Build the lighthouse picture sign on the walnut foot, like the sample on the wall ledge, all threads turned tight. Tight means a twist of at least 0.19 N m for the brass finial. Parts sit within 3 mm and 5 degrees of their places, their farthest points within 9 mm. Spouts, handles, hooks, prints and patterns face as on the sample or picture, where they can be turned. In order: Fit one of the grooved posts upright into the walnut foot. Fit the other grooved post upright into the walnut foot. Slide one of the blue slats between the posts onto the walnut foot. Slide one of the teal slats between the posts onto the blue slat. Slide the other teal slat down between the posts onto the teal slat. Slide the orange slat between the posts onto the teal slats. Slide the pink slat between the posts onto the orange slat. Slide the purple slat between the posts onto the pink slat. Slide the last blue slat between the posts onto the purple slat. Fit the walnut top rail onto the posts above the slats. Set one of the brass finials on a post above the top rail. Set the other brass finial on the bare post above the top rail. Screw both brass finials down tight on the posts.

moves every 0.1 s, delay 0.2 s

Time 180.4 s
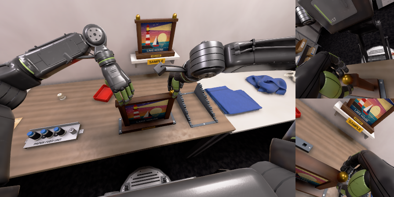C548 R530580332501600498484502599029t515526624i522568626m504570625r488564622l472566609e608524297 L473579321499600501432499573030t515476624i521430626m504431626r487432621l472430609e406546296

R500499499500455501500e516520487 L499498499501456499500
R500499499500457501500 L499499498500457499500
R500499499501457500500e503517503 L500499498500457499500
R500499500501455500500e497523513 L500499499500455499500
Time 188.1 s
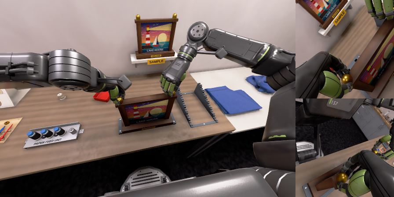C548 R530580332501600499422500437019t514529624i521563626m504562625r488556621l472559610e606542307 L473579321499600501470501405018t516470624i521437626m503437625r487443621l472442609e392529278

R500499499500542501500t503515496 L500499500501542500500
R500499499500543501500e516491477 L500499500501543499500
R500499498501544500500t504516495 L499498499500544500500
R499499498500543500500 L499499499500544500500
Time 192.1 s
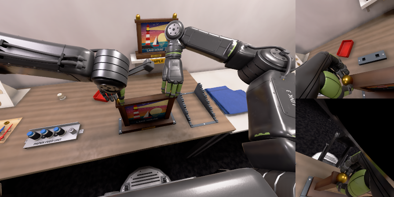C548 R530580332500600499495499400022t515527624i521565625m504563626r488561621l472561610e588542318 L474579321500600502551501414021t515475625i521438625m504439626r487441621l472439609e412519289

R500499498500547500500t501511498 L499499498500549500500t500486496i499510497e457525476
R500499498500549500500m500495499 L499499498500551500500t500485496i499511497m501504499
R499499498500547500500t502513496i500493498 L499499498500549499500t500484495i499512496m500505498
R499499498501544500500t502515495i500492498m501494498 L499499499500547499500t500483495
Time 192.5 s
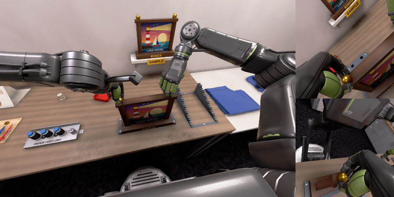C548 R530580332500600499441499419019t515530624i521565625m504563625r488559621l472561610e600543311 L474579321499600501493501400019t516471624i521438626m504437625r487444621l472442609e396526281

R500499499501542500500t502513496i500493498e525496474 L499499500501545499500e485520490
R500499499500541500500t502515496i499492498 L499499500501543499500i500512496
R500499498500542500500t502513496i499493498 L499499499500543500500e500524508
R499499498500544500500t501509498i499495499m500495498 L499499499500545500500
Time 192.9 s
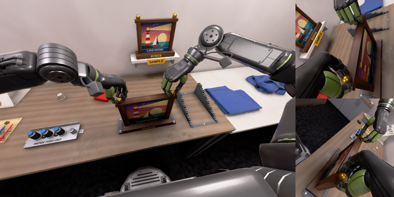C548 R530580332501600499403501475019t515530624i521565625m504563626r488559621l472561610e613543300 L473579321499600501429500429018t516471624i521438626m504437625r487444621l472442609e386537275

R499499499500544500500t502511497i500494499 L499499500500547500500
R499499499500544500500t502513496i500493498m500494497 L499499500500547500500
R499499498500545500500t502515496i500492498e499486496 L500499499500547500500e523508528
R499499498500545500500 L500499499501547501500
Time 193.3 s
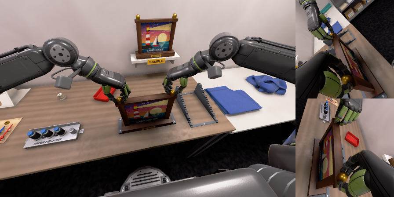C548 R530580332501600499408501539019t515530624i521565625m504563626r488559621l472561610e620541292 L473579321500600501401500490018t516471624i522438626m504437625r487444621l472442609e388546281

R499498499500544500500i499493498 L500499499501546501500
R499498499500543500500e478477517 L500499500500544501500
R499499499500540500500t503512496i499494498m500495498 L500499500500541501500t500486496i499510497m501504499
R499498499500532499500t501505499i500498499m500498499 L500498499501533501500t499495499i500504499m500501500e527497516
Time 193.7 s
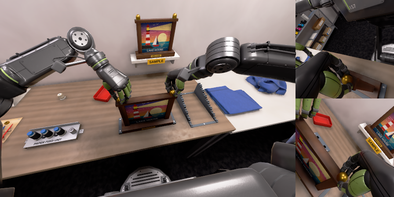C548 R530580332500600499452501588019t514530624i521565625m504563625r488559621l472561610e617534293 L473579321500600501417499556018t516471624i522438626m504438625r487444621l472442609e400550292

R500498499500521499500t500499500i501501500m500501500r500501500l500501500 L500498499501521501500t499501500i500499500m500499500r500499500l500499500
R500498498500506499500t500497500i501503500m500503500r500503500l500503500 L500499499501506501500t498503500i500497500m500496500r500497500l500497500
R500499498500491499500t500496500i500504500m500504500r500505500l500505500 L500499499501491501500t498505500i500496500m500495500r500494500l500494500
R500499499500478500500e517511489 L499499498500477500500t498505500i499493499m500495500r500490500l499488500
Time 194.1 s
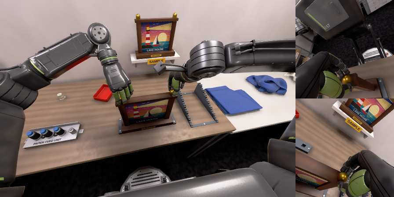C548 R530580332500600499497501600021t514529624i521566625m503564625r488559621l472562610e608526298 L473578321501600501453500588020t518472625i522437626m504437625r487444621l472442609e410549299

R500499499500468500500t501498500i499500500r500507500l500508500 L499499498500467500500t499501500i499495499r500489500l500489500
R500499498500462500500i500499500r500506500 L499500499500459500500i499498500e470496479
R500500498500457500500t501499500 L499500499500455499500
R500499499500456500500m501501500l500501499 L499499498501454499500i500501500
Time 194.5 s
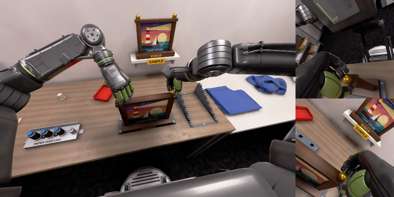C548 R530580332501600499468501595028t514526624i521569625m503568625r488565621l472567610e614531295 L473579321500600501429499570031t515477625i521431625m504432625r487434621l471431610e404550295

R500499500500456500500 L499498498501454499500
R500499500500456500500i500501501 L500499499500454499500e477488474
R500499500501455500500e495513512 L500499499500454499500
R500499499501457500500 L500499498500456499500
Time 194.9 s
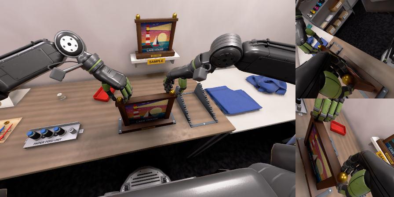C548 R530580332501600498417502556028t515525624i522568625m504569625r487569621l472571609e620539291 L473579321499600502400499509029t515476625i521431625m504431625r487430621l472428609e390547283

R500500498500460500500 L500499498499459499500
R500499499500467500500 L500498499500466499500
R500499499500477500500 L500499499500476499500
R500499499500486500500 L500499499500485500500
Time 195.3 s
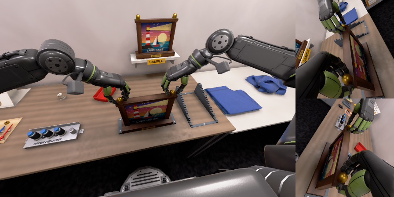C548 R530580332501600499400501495029t515525624i522569626m504569625r487569621l472572609e616544297 L473579321500600501416500445029t515476625i521431625m504431625r487430621l472428609e385540275

L500499499500494500500
hold
L500499498
hold
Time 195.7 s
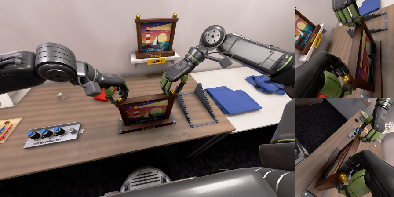C548 R530580332500600499404500471029t515525624i522569626m504569625r487569621l472572609e613545301 L473579321500600502432501426029t515476625i521431625m504431625r487430621l472428609e386537275

Rt500504501i499493500m500495500r500496500l500494500 Lt500494500i500505500m500505500r500505500l501505500
hold
Rt500505500i500492499m500495500r500496500 Lt500494500i500505500m500505500r500505500l500505500
Rt500506500i500497499m500495500r500496500l500495500 Lt499500500i500501500m500505500r500505500l500505500
Rt500501499m500494500r500496500 Lt500494498i500504499m500502499r500506500l500506500
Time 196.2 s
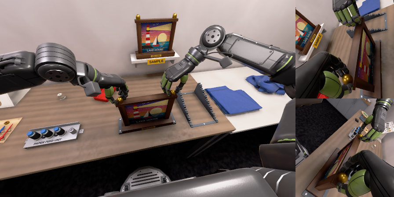C548 R530580332500600499404500472023t515527625i521565626m504566626r487566621l472567609e613545301 L473579321500600502432501426022t515472625i521434626m504435625r487434621l473432609e386538275

Rt501507498i500494498m500498499r500493500l500494500 Lt501481494i500510497m501504498
Rt502519494i499487497m500496498 Lt502475491i499513496m501505497
Rt503526491i499485495m500495496 Lt502477492
Rm500494497 Li499513496m500507497l500501500
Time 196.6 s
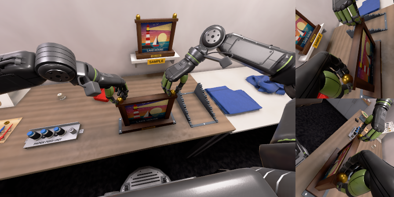C548 R530580332500600499404500472021t515528625i521564626m504563626r487561621l472562609e613545301 L473579321500600502432501426019t515470624i521435625m504436625r487440621l473438609e386538275

R500499498500499500500i499485495m500493497r500499500l500499500 L500499499500499500500t502478492i499514496m500508497
Lt502477491
R499499499t503525491 Lt503476491i499514495
Ri499483494e499496500 Li500515495
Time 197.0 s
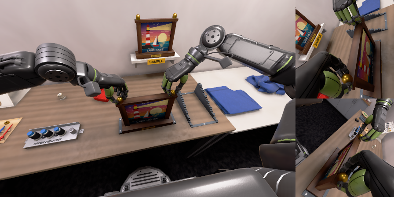C548 R530580332501600499404500471018t515530624i521563626m504563625r488557621l472559609e613545301 L473579321500600502433501426018t515469624i521436625m504436625r487441621l473440609e386538275

Rm501492497 Lt503475491e501497500
R499499499500504500500t503526490 L500499499500504500500t503474490m501508497
R499499499500510500500t503527490 L500499499500510500500
R500499498501515500500t504529489i499482494 L500499499500515500500t503472489i498516495m501509497
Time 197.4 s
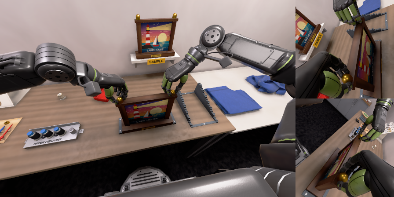C548 R530580332501600499404500471018t515530624i521563626m504563625r488557621l472558609e613544301 L473579321500600502433501426017t515469624i522436625m504436625r487441621l473440609e386537275

R500499498501518500500t504532487i499480493m501491496 L501499498500518500500t503470487i498518493
R499499499500519500500t505532487 L501499498500519500500t502470487
R499499499500519500500m500490496 L500499499500519500500
R500499499500519500500m500490496 L500499499500519500500t500470487
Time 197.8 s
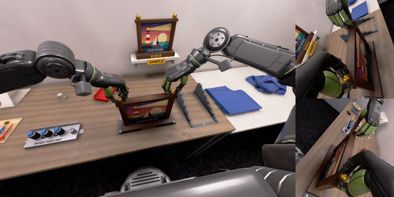C548 R530580332501600499400501491018t514530624i521562626m504563625r488557621l472558609e616544297 L473579321500600501419501441017t517469624i521436626m504437625r487441621l473440609e385540275

R500499499500519500500 L501499498500519500500
R500499499501519500500 L501499498500519500500e505503507
R500499500501519500500e504494493 L501499498500520501500
R500499500500518500500t509532487 L501499498500519501500t497471487
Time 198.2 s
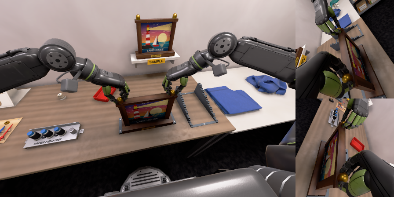C548 R530580332501600498402501520017t512531624i522562626m504564625r488557621l472558609e619543294 L473579321500600502406501466017t519468624i520435625m504438625r487441621l473440609e386544277

R500499500500517500500 L501499498500517500500
R500499500501514500500 L500499499500514500500
R500499500501511500500 L500499498500511500500
R501499499500507500500t511532487 L501499498500508501500t494471488i500520493
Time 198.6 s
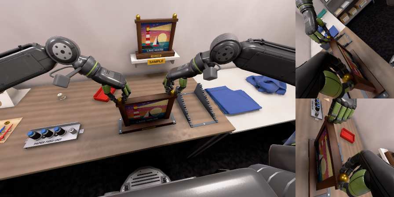C548 R530580332500600499411501545017t511531624i522561626m504564625r488557621l472558609e620541291 L473579321500600502400500493016t520468624i520435625m504438625r487441621l473440609e388545280

hold
hold
Lt492472488
hold
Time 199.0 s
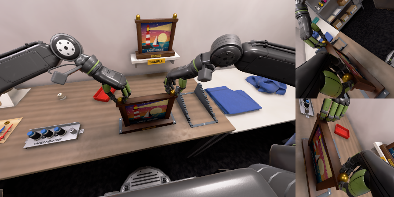C548 R530580332500600499416501554017t511531624i522562626m504564625r488557621l472558609e621541291 L473579321500600502400500504016t521468624i521435625m504438625r487441621l473440609e390546282

Rt512532486
hold
Rt506517495i499490497m500494498 Lt495485495i500510497m501504498
Rt499500500i500499500m500499500 Lt500499500i500500501m500501500
Rt499498500i500502500m500502500r500502500l500502500 Lt500502500i500498500m500498500r500498500l500498500
